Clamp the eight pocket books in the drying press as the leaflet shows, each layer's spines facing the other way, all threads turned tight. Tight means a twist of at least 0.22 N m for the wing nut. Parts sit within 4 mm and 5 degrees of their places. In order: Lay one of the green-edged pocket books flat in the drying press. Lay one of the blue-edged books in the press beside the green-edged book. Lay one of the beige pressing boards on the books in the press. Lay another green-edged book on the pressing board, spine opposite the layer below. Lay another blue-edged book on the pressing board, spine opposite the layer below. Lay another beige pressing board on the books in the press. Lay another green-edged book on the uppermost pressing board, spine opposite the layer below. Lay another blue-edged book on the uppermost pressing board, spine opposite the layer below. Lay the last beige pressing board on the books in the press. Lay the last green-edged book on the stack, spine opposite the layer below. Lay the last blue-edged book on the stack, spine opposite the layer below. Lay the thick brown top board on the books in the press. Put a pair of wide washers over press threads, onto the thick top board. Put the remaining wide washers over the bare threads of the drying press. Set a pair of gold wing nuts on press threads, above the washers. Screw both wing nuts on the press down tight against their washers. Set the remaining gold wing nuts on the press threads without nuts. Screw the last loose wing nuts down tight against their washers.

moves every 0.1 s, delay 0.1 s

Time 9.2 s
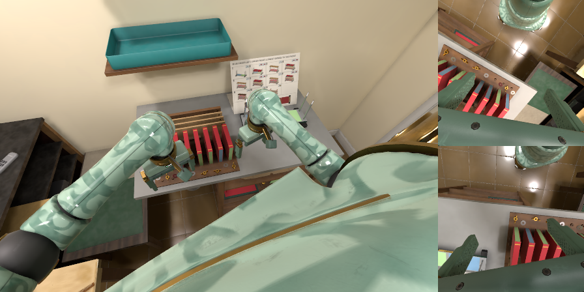C556 R526642344501600501416501446110e573603290 L462628308500600501416500446110e417586252 E468556

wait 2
L498499502501500500500
L495498505503499501500
L492498509505498502500e493495501
R500499499 L489496513508498502500e489492501
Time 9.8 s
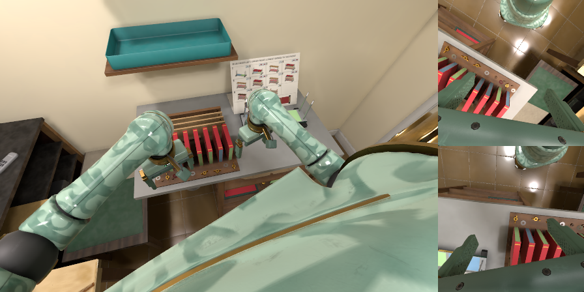C556 R526642344501600501416501446110e573603290 L460627310498600505416501445110e416585252 E468556

L486494517510498502500e487492501
L483492521512498503500e486491500
L481489525515499504500e483489500
L478485530518499504500e481486499
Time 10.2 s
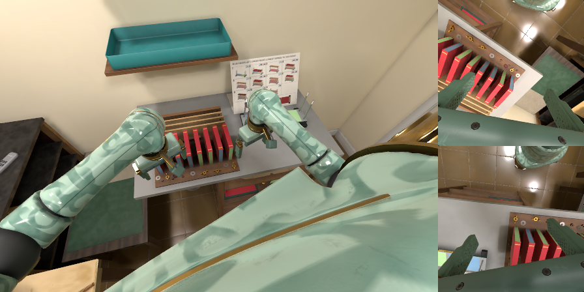C556 R526642344501600501416501446110e573604290 L454625317494598519418506444110e412583252 E468556

L475480533520500504500e479484499
L473474536523503505500e477482498
L473467538526505507500e476480497
L474459539528508508500e475478495
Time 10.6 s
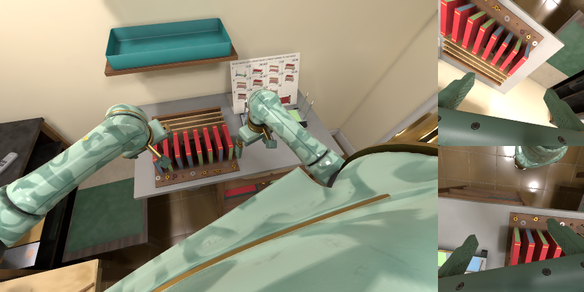C556 R526642344501600501416501446110e573603290 L444615332488587548416517449110e403576252 E468556

L476451538529511509500e474476493
L479444534530515511500e473474491
L484438528530518514500e473472489
L491433521530521516500e474471487
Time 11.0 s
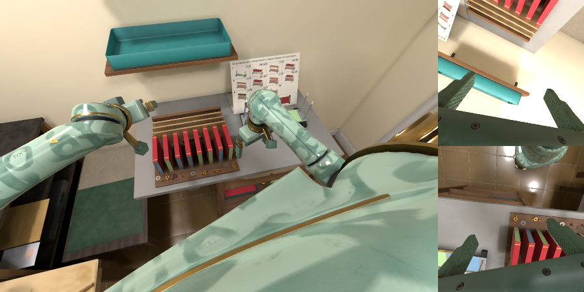C556 R526642344501600500416501446110e573603290 L434593348489556582406520474110e392565249 E468556

L499432512530524518500e475471484
L508434502528527521500e477470483
L516440492526529523500e479470482
L524449484523531524500e482473482
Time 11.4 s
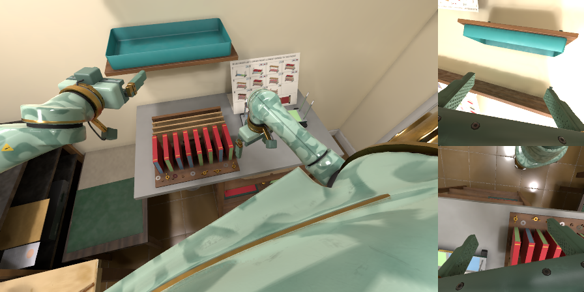C556 R526642344501600501416501446110e573603290 L435565351512518598401493514110e382552244 E468556

L530460476520532524500e486476484
L533471471516532524500e488476485
L533484467512532524500e492480489
L530496465508532524500
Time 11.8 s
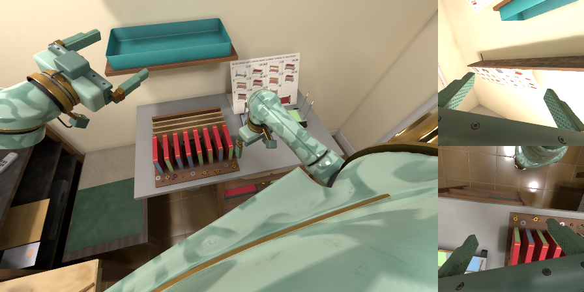C556 R526642344501600501416501446110e573604290 L448550341552505585426452548110e376541237 E468556

Re500500501 L525507465503530524500e497483495
L518514465500528525500e499484499
L510521466497525526500e501485501
L500525468494522527500e500486499
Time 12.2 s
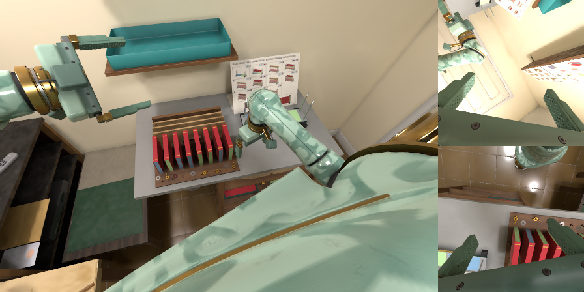C556 R526642344501600501416501446110e573603290 L457554326577526558473431567110e374533234 E468556

L489527471492519527500e501485500
L480526474491515527500e502485501
L473524476490512528500e502486501
L467521478489509527500e502488501
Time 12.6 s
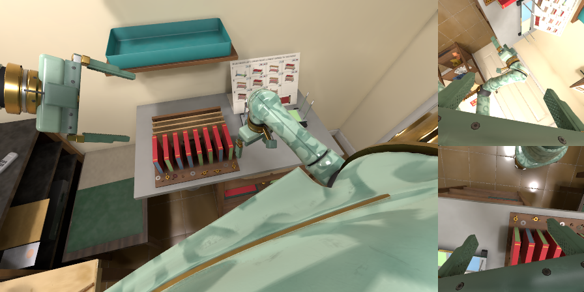C556 R526642344501600501416501446110e573603290 L449566313568567531523440577110e374526234 E468556

L463517481489505526500e503487502
L461512484489502525500e503488502
L461507485489500523500e503487501
L462503486490499521500e502489500
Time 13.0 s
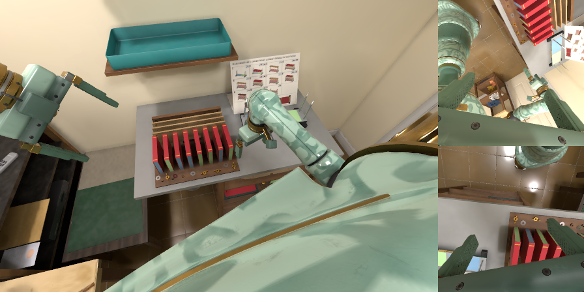C556 R526642344501600501416501446110e573603290 L435572306544588518542462582110e375522234 E468556

L464500487491497520500e502490500
L467497489492496518500e502491500
L471496490493496515500e502492500
L476495491494495513500e503493502
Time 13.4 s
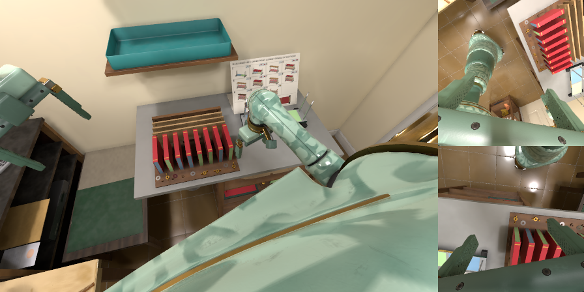C556 R526642344501600501416501446110e573604290 L418572301516599507545487588110e375518233 E468556

L480494492495495511500e502494501
L484494494496496508500e502495501
L488495495497497506500e502495501
L492496496498497505500e501497500
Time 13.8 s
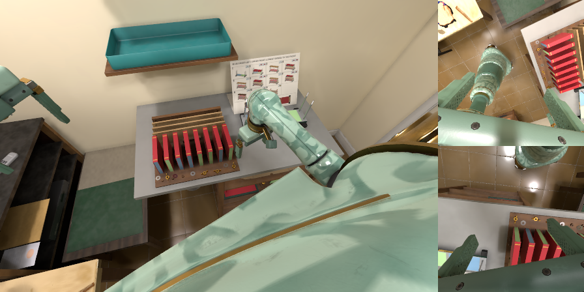C556 R526642344501600501416501446110e573603290 L411570298504600502540497591110e376516233 E468556

L496497498499498503500e501498501
Le501500502
L500500499
hold
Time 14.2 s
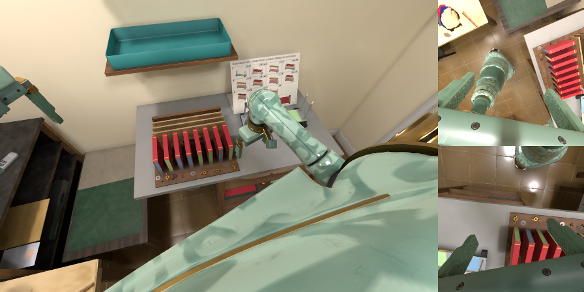C556 R526642344501600501416501446110e573603290 L409569297500600500538500592110e376515233 E468556

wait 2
R497498502501499501500
R488493507503495502500e498498507
R476486513507490504500e496495516
R464478520511485506500e494492523
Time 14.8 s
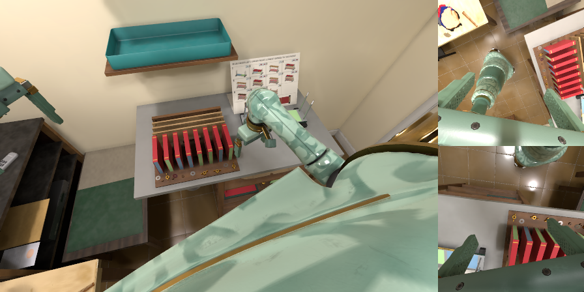C556 R523640346498600504418501442110e572603294 L409569297500600500539500592110e376515233 E468556

R452469525515480508500e491488530
R444461527518475508500e490483535
R439453527522471508500e490478539
R435446525526467508500e491473541
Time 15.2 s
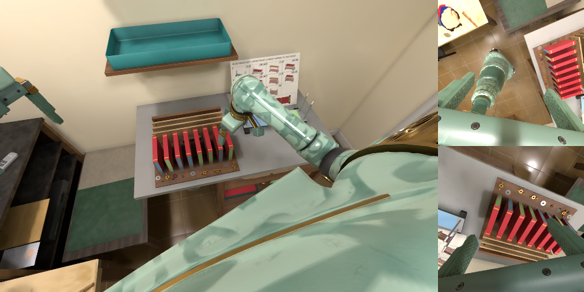C556 R505629355487597521436507423110e569598304 L409569297500600500539500592110e376515233 E468556

R436442520529465507500e494468540
R440439514532464506500e496463538
R446439508533463504500e499460535
R453442503534464501500e501458531
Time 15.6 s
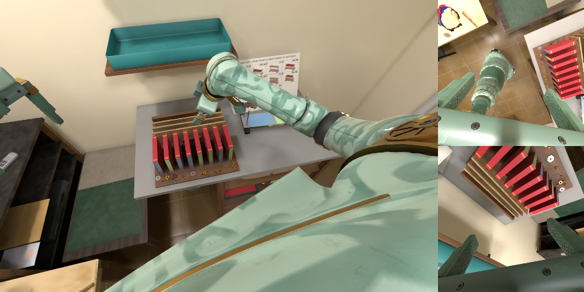C556 R478605364462581545478539411110e565585321 L409569297500600500539500592110e376515232 E468556

R461448498533467500500e503458525
R469454494531469499500e506460520
R477461492528473498500e508464515
R484468492525477498500e508468511
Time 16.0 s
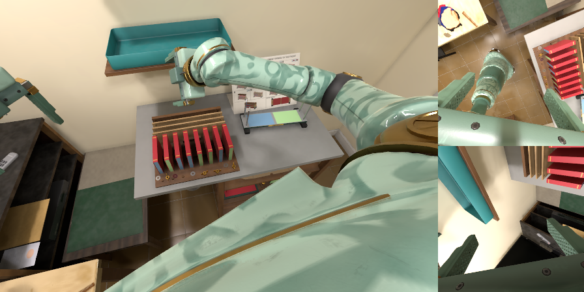C556 R459581363436555553521580443110e566564334 L409569297500600500539500592110e376515233 E468556

R489475492521481498500e508473507
R493482493515486498500e507479505
R496488495510491499500
R499494498505495499500
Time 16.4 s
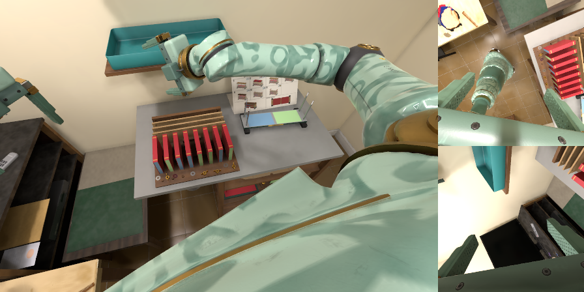C556 R455572361425544550534590472110e567556336 L409569297500600500539500592110e376515233 E468556

R500498499 L500499500
hold
hold
hold
B501499497
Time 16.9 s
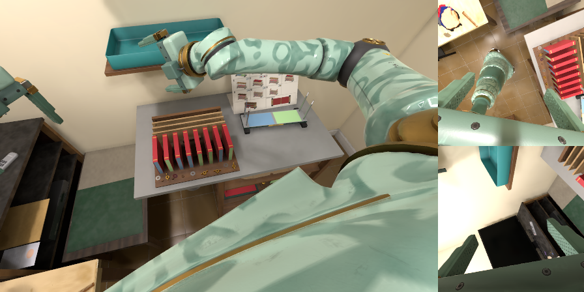C556 R455571360424543548536590477110e568555337 L409569297500600500538500592110e376515233 E468556

B503496491
B506494484
B509491478
B511488471
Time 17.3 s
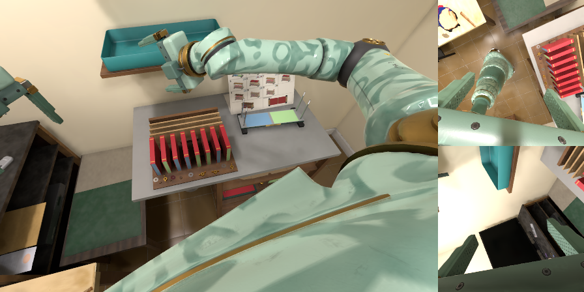C556 R455571360424543549536590477110e568555337 L409569297500600501538499592110e376515233 E468556

B514485464
B516483458
B518481452
B519479447
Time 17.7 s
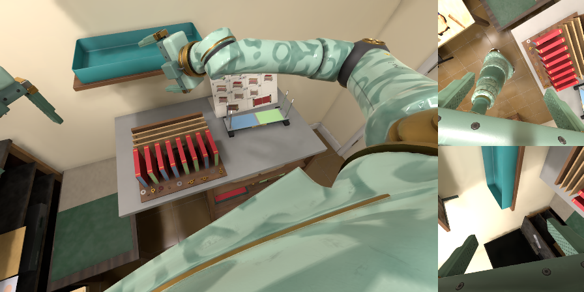C556 R455571360424543548536590477110e571555337 L409569297500600500539500592110e376515237 E468556

B521476443
B522474439
B524473435
B525472433
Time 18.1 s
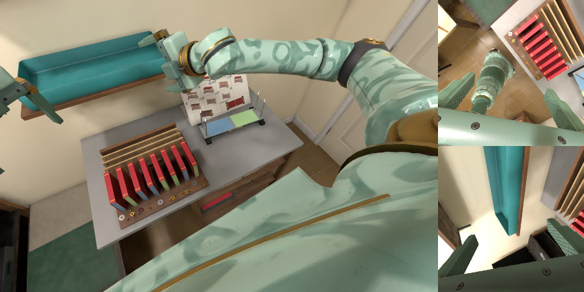C556 R455571360424543548536590477110e569555337 L410569297500600500539499592110e376515233 E468556

B526471430
B526470428
B526470428
B526469427
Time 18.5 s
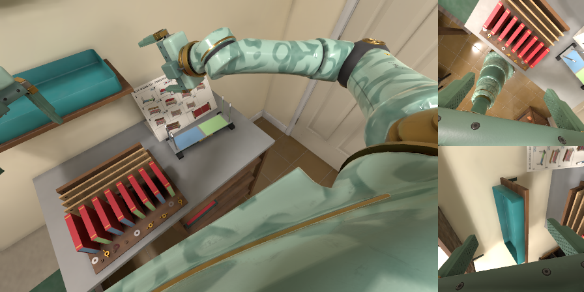C556 R455571360424543548536590477110e569555336 L410569297500600500539500592110e376515232 E468556

B526470428
B526471430
B525471430
B524472434
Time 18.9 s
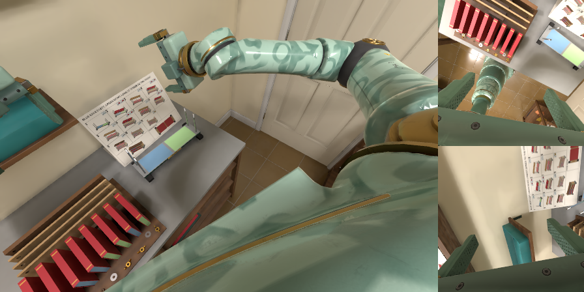C556 R455571360424543548536590477110e572555336 L409569297500600500539500592110e377515237 E468556

B523474437
B521476441
B520477445
B519479450
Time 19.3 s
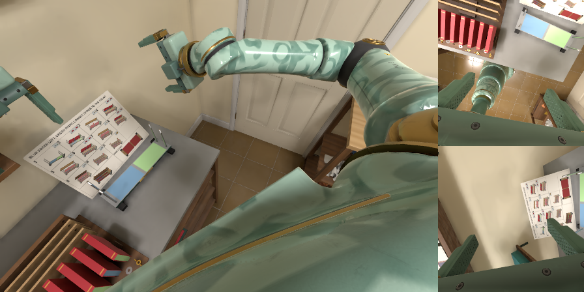C556 R455571360424543548536590477110e568555336 L409569297500600500539500592110e376515232 E468556

B517482456
B515484461
B512487467
B510490474
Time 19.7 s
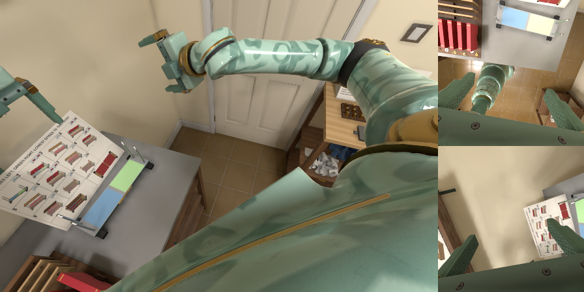C556 R455571360424543548536590477110e568555336 L409569297500600500539500592110e376515232 E468556

B508492481
B505495488
hold
hold
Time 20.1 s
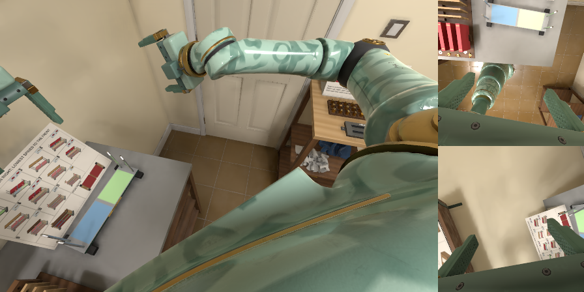C556 R455571360424543548536590477110e568555336 L409569297500600500539500592110e376515232 E468556

hold
hold
hold
hold
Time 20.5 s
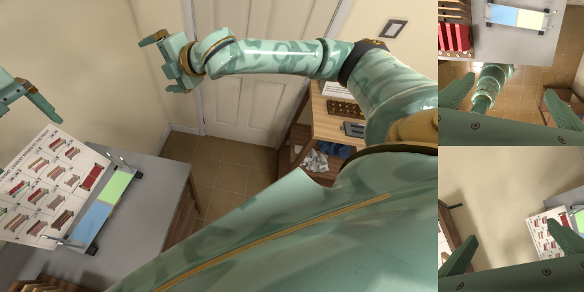C556 R455571360424543548536590477110e568555337 L409569297500600500538500592110e376515233 E468556

hold
R500502499 L500502499
R500506499e500509499 L500506499e500507500
R500510499e500515499 L500510499e500512500
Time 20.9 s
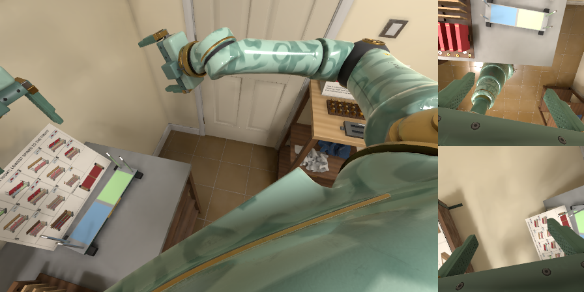C556 R455571360424543548536590477110e568555337 L409569297500600500539500592110e376515233 E468556

R500514500e499518500 L500513500e500516500
R500516500e500519500 L500516500e500518500
R500519500e500523500 L500520500e500521500
R500521499e500525499 L500522499e499523501
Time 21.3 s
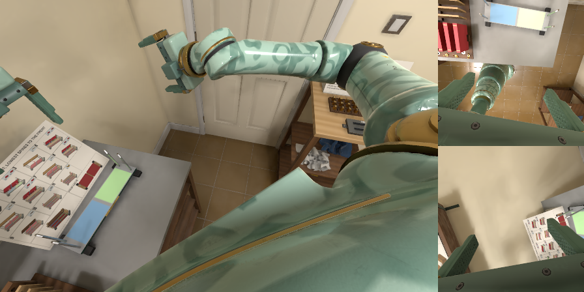C556 R455571360424543548536590477110e568556336 L409569297500600500538500592110e376516232 E468556

R500525499e500526498 L500525499e499524501
R501524500e500524499 L500524500e499522501
R501523500e500523500 L501523500e500522501
R500521500e500523500 L501521500e499522501
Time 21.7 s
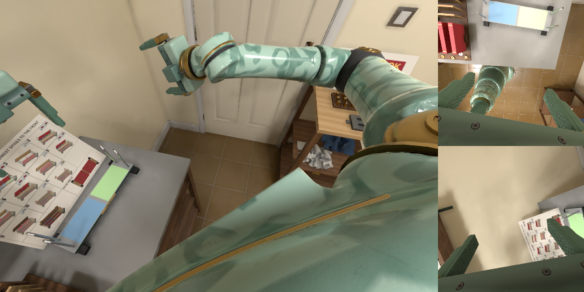C556 R455573360424543548536590477110e568559336 L410571297500600500539500592110e376518233 E468556

R500520499e500522500 L501519499e499521501
R500519499e500521500 L500519499e499520500
R501519500e500521501 L500519499e499520500
R500520500e500522501 L500520500e499521501
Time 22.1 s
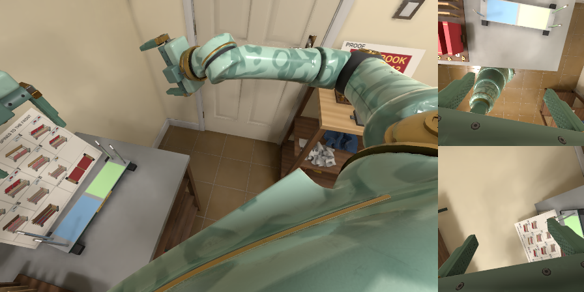C556 R455573359424543548536590477110e569560335 L410571296500600500539500592110e375518232 E468556

R500521500e500523501 L500521500e499522501
R500522499e500524500 L500522500e499523501
R500521499e500523500 L500521499e499522501
R500519500e500521501 L500520499e499521501
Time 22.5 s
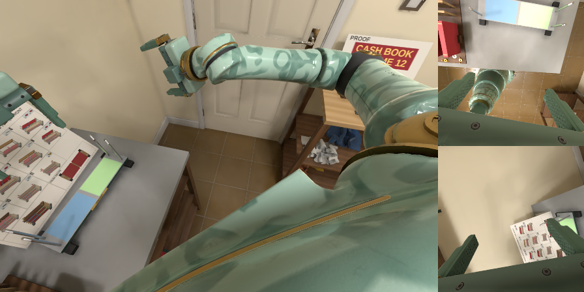C556 R456573359424543548536590477110e569561335 L410571296500600500539500592110e375519232 E468556

R500519500e500521501 L500519500e499521501
R501519500e500521501 L500519500e499521501
R500519499e500521501 L500519500e499520501
R500520499e499521501 L500520499e498520501
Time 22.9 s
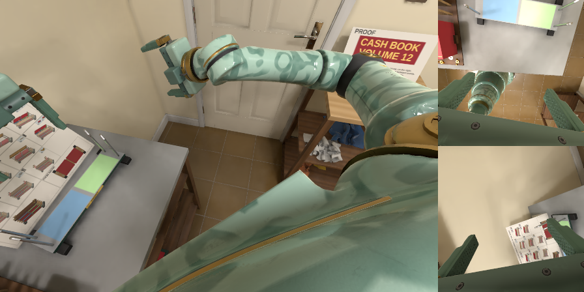C556 R456573358424543548536590477110e569561334 L411571295500600500538500592110e375519231 E468556

R500520500e499522501 L500519499e498520501
R500520500e500522502 L500519500e498521502
R500521500e500523502 L501521500e498522502
R500521500e499523502 L501521500e498523502
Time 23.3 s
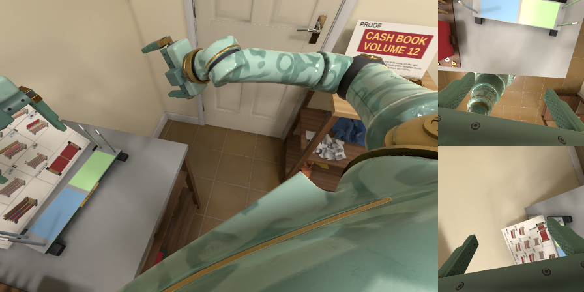C556 R457573357424543548536590477110e570560334 L411571294500600500539500592110e375518231 E468556

R500521500e499523502 L500521500e497523502
R500521499e500524502 L500522499e497523502
R501522499e500525502 L500522499e497523502
R501522500e499524502 L500521500e497523502
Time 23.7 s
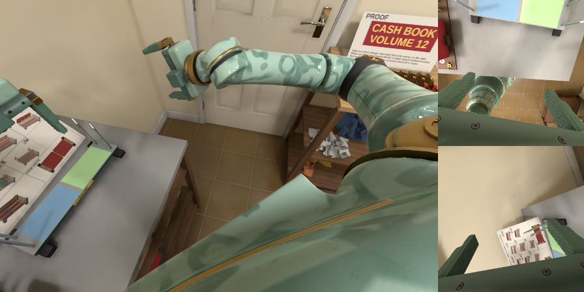C556 R458573355424543548536590477110e571561333 L413571292500600500538500592110e375518230 E468556

R500521500e499523502 L500521500e497523503
R500520499e499523502 L500521500e497522503
R500519499e499522503 L501520499e497521503
R500522500e499524503 L501521499e497523503
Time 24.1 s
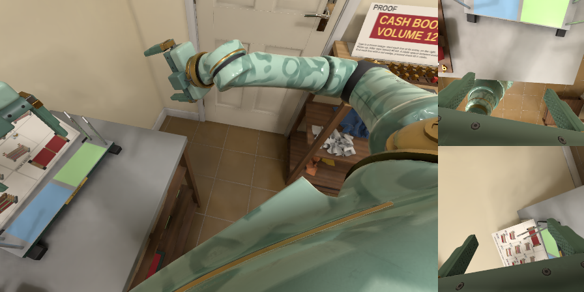C556 R459573353424543548536590477110e572563332 L414571290500600500538500592110e375520229 E468556

R500522500e499525503 L500521500e496524503
R500522500e499525503 L500522500e496524503
R500520500e499524503 L500521499e496523503
R501521500e499524503 L500521499e496524503
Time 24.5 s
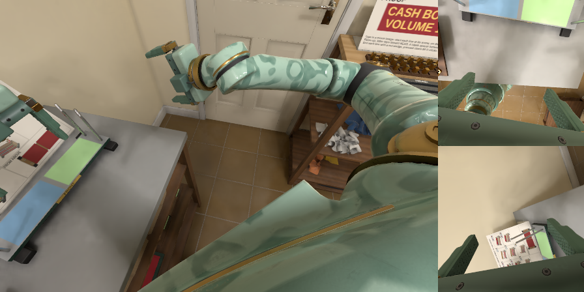C556 R461573351424543548536590477110e573563331 L415570288500600500538499592110e375519227 E468556

R501519499e499524503 L500519499e496523503
R500517499e498522504 L501517499e496521504
R500513500e498519505 L501513500e497518504
R500509500e499515503 L500510500e498513503
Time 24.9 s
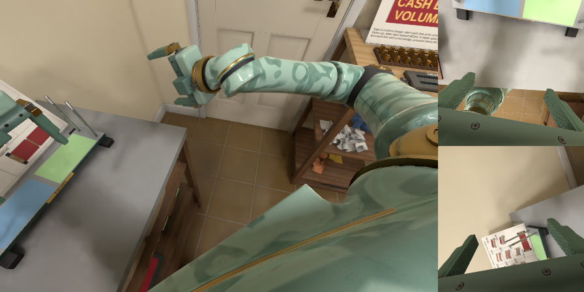C556 R463572348424543548536590477110e574563329 L417569285500600500539499592110e375520226 E468556

R501506499e499510501 L500506499e498508501
Le499504500
hold
hold
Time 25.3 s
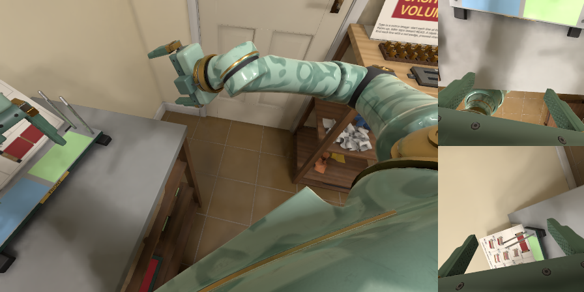C556 R464570346424543548536590477110e575564329 L418568283500600500538499592110e375519225 E468556

hold
hold
hold
E509498
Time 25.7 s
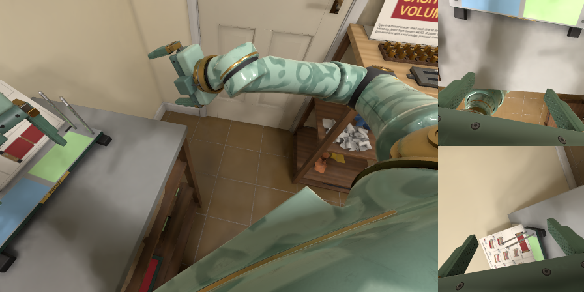C556 R464570347424543548536590477110e575564329 L418568284500600500538500592110e375520225 E468556

E530494
E560488
E592481
E621475
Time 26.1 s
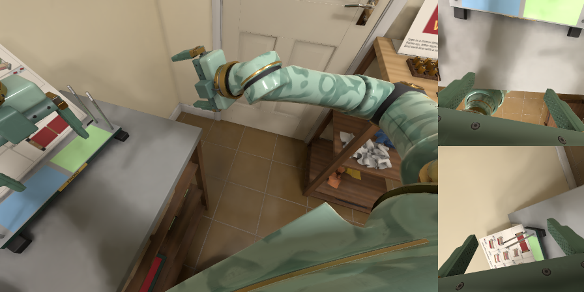C554 R488571350435543563531590470110e594565310 L431569298500600500557500582110e376521250 E480553

E642471
E655468
E658467
L500500499 E651469
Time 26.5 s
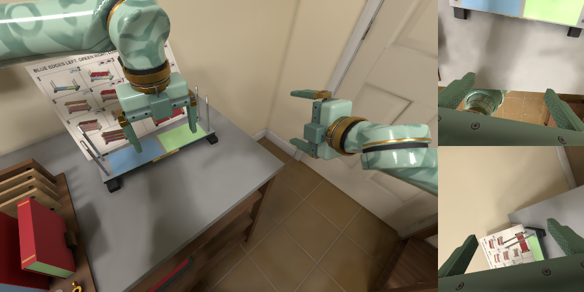C547 R553574335478543588510590459110e621567245 L476572320501600500591500540110e405523308 E511547

E635472
E611477
E580484
E546491
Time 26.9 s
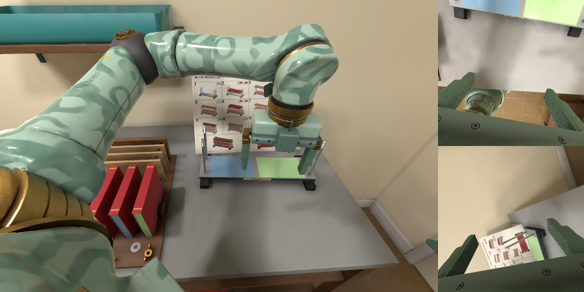C540 R602577286529543586486590459110e611570173 L530574315500600500599500485110e463526343 E544540

hold
hold
hold
hold
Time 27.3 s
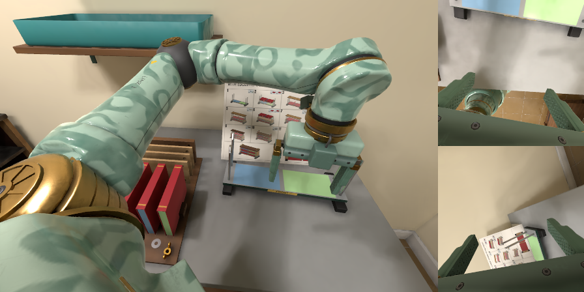C539 R608577273538543582482590461110e604570161 L539575310500600500596500474110e476526346 E550539

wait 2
R501499499500500500460 L501503503500495500460
R502499498500500500460 L504507508500489500460
R505499495500500500463 L507513516500481500460
R507500493 L509517522501473500460
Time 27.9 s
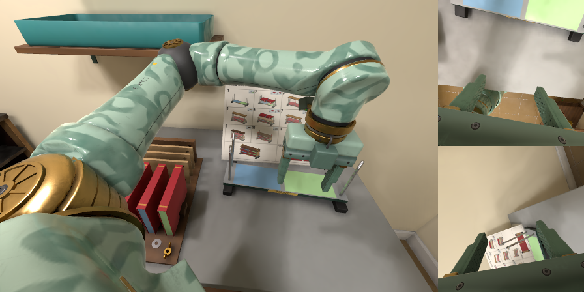C539 R608577273538543582482590461070e604570160 L540576312500600500598500481070e476527346 E550539

R508500493 L509520526501468500460
R509500492 L509521528500466500470
R509500492 L508522529500466500500
R508500491 L508522529501466500500
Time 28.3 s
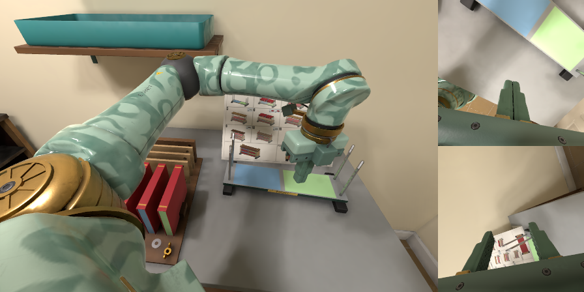C539 R612577269538543582482590461055e604567154 L545586324500600499595500532000e476536347 E550539

R508499491 L507521529501466500500
R508499491 L506521529501466500500
R508499491 L505522530501466500500
R507500491 L504522531501467500500
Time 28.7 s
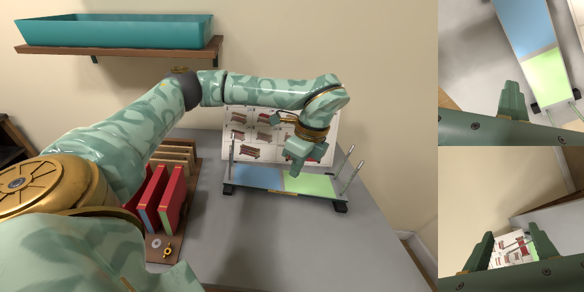C539 R616577266538543582482590461055e603565151 L548594336500600499571500570000e476541347 E550539

R507500491 L503522532501468500500
R507499491 L503524533501470500500
R507499491501501500500 L504528536501478500500
R507500490 L505531538501487500500
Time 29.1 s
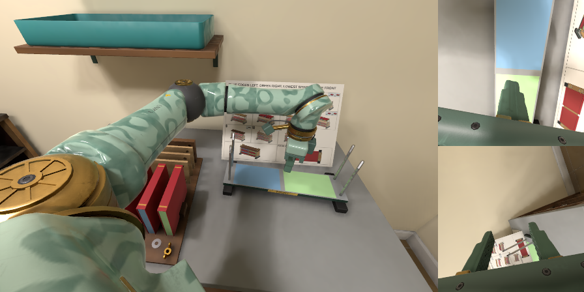C539 R619577262538543582482590461055e601562145 L550606352500600500526501596000e478549347 E550539

R507500490500500500500 L506529537
R507500490 L506523532501499499500
R507500490 L504519521
R507500490 L503516511
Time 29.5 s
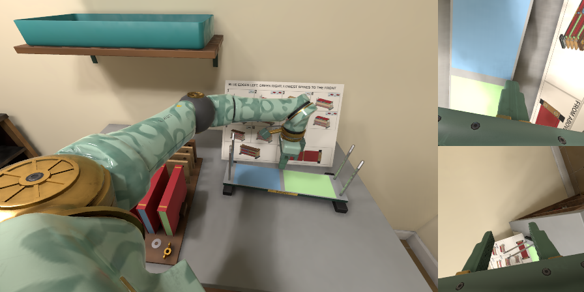C539 R622577258539542582482591462055e600559140 L552618366500600499518501598000e484554344 E550539

R506499490 L501517504
R505499491 L501517501
R503500493 L500513500
R502500495 L500508500
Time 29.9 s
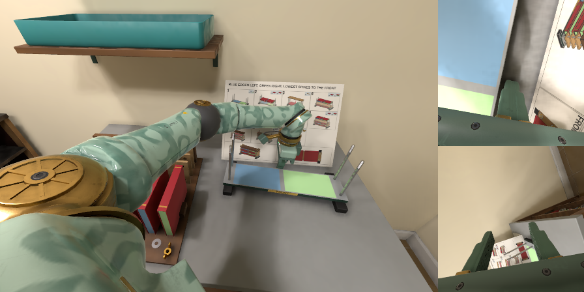C539 R625577254539542582482591462055e599557137 L552624368500600500518500598000e485557343 E550539

L500504499
hold
hold
hold
